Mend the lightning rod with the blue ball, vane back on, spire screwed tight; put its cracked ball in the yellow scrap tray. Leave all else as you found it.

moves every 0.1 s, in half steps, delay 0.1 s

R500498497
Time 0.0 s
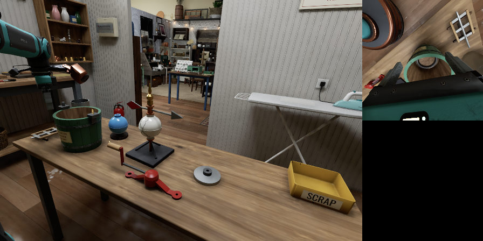C522 R360561430500600500435500576110

E509509
E531533
E563566
E594599
E616623
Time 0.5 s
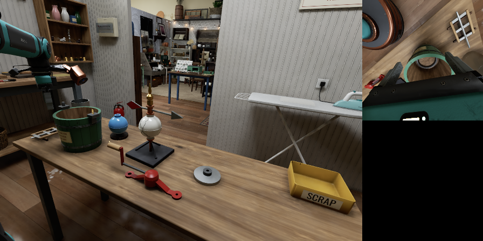C522 R360561430500600500435500576110

E625633
E620627
E600605
E568571
hold
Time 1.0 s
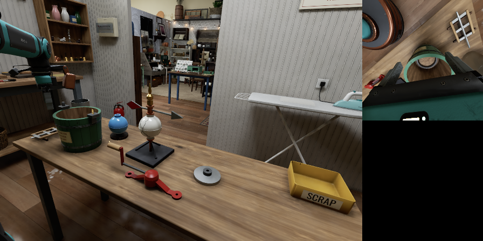C522 R360561430500600500435500576110

hold
hold
hold
hold
hold
R500494497500500500460
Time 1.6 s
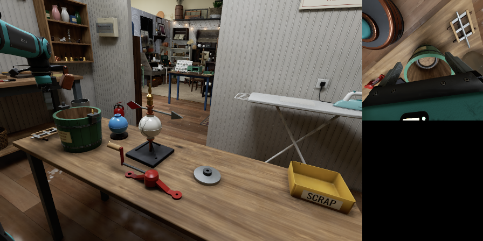C522 R360561430500600500435500576110

R500484497500500500460
R500468497500500500467
R500438497
R504414498500502500500
R525400498500512500500
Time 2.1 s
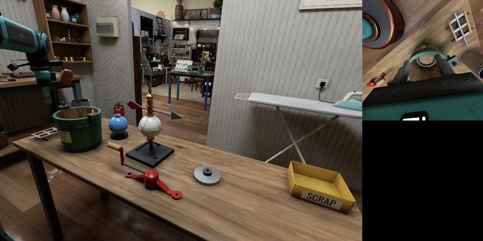C522 R360554430500600500435500576065

R555402497500524500500
R586418496500538500500
R607436498500548500500
R621452499501554498500
R626460499501558498500
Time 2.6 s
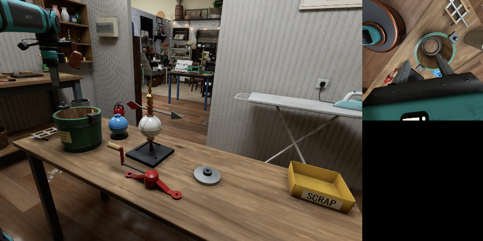C522 R376536430499600500455500589065

R628468498501558498500
R630472498500558500500
R630478499500558498500
R632478500500560498500
R630480498500560498500
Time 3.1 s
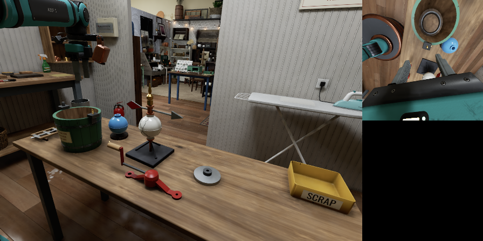C522 R405530430499600500498500600065

R632482498500560498500
R633482499500560498500
R631484500500560498500
R632484500499560498500
R632484498499558498500
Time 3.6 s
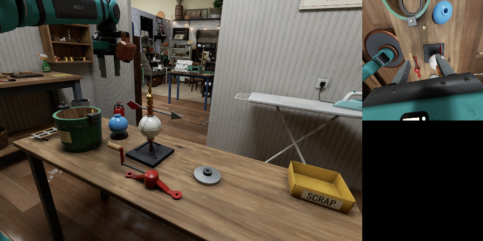C522 R434526431499600500543500590065

R633482498499558498500
R631482499499558498500
R625484500499556498500
R613486500501552499500
R586490499501540498500
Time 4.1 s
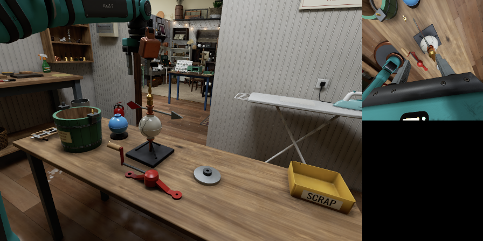C522 R462523431499600500578501563065

R560492497501528498500
R531494496
hold
hold
hold
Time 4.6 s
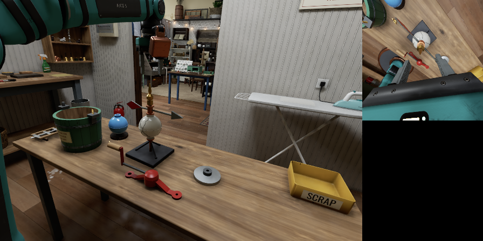C522 R473522431500600500587500549065

hold
hold
R498496496
hold
hold
R500496496
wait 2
R499498497
R499506497
R498518496
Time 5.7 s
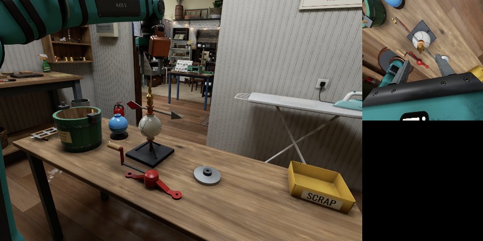C522 R473521431500600500587500550065

R496540495
R495564497
R493584496
R493592496
R494586494
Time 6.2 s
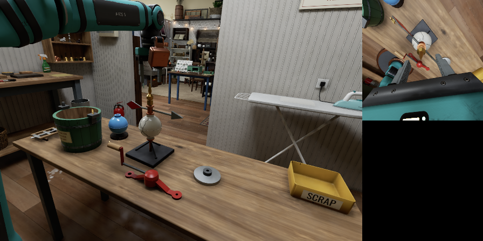C522 R472532431500600500587500550065

R496572495
R497556498
R497540498
R499526497
hold
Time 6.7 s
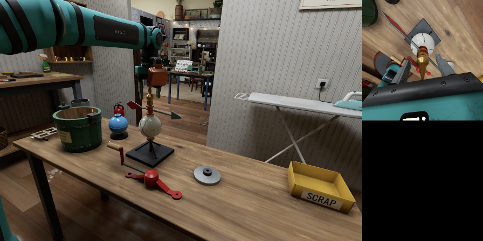C522 R471548431500600500587500550065

hold
R499498497
R499498497500500500460
R499498497500500500460
R499498497500500500460
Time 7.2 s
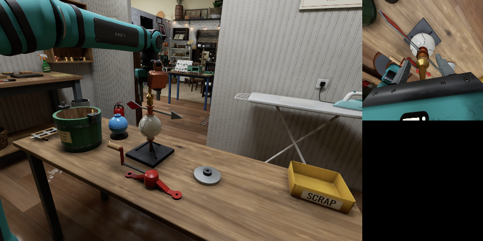C522 R471550430500600500587500550056

R499498497500500500465
hold
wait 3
R499498497500454500500
R499498497500408500500
R499498497500374500500
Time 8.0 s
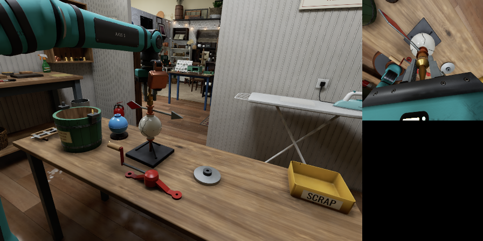C522 R471550430500600500584500555029

R498498496500366500500
R498498497500366500500
R498498496500366500500
R497498496500366500500
R498498496500364500500
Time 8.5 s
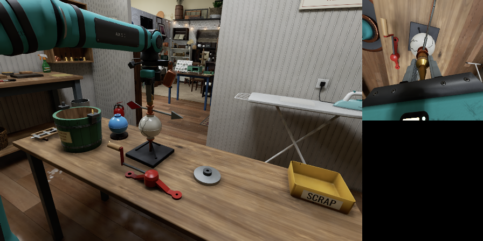C522 R471550431500600500500500600029

R497498495500364500500
R498498495500366500500
R499498494500366500500
R497498494500366500500
R499498494500364500500
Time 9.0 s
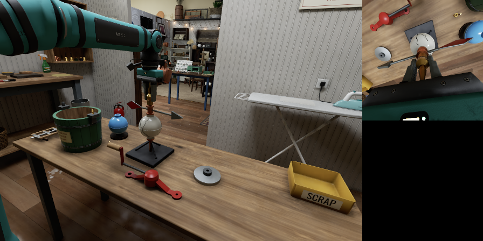C522 R471550431500600500414500551029

R498498494500366500500
R499498494500366500500
R501498494500366500500
R500498494500364500500
R501498494500364500500
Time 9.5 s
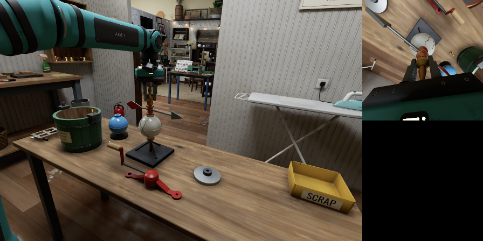C522 R471550431500600500413500451029

R500498494500366500500
R501498494500366500500
R502498495500366500500
R501498496500366500500
R502498496500366500500
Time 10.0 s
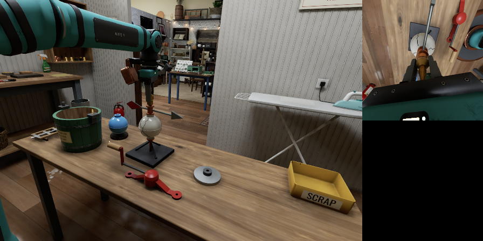C522 R471550431500600500498500400029

R501498496500372500500
R502500496500410500500
hold
hold
hold
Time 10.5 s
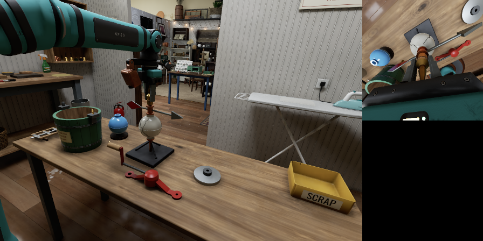C522 R471550431500600500570500429029

hold
R500498497500516500517
R500498497500536500500
R500496497500574500500
R500496497500606500500
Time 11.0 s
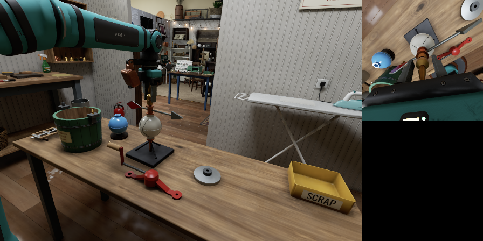C522 R471550431500600500561500421046

R499496497500626500500
R501498498500634500500
R501498496500636500500
R500498496500636500500
R499498496500634500500
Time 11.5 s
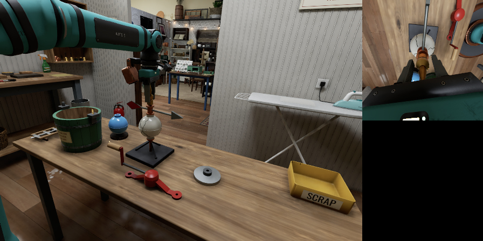C522 R471550431500600500469500405046

R499498498502634499500
R499498498502634499500
R500496497501636499500
R499496497500636500500
R499496497500636500500
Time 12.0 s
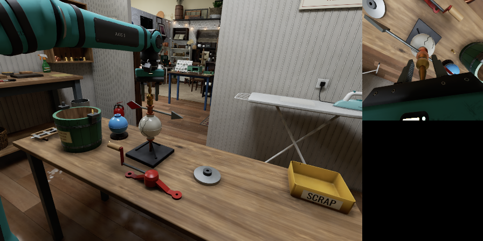C522 R471550431500600500402500479046

R498498498500634500500
R500498496500634500500
R499498496500634500500
R501498497502636499500
R500498497500636497500
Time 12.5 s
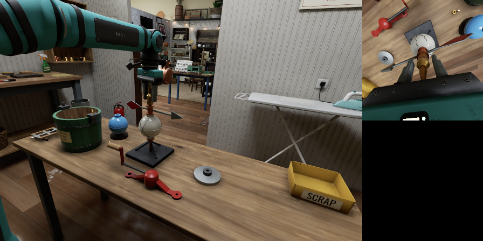C522 R471550430499600500433500574046

R500496497498636499500
R499496497500634500500
R500498498500634500500
R500498498500634500500
R500498498500636500500
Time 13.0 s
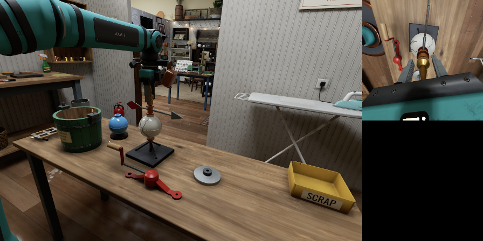C522 R471550430500600500530500595046

R499498498500636500500
R499498498500636500500
R500496497500634500500
R499496497500626500500
R499496497500588500500
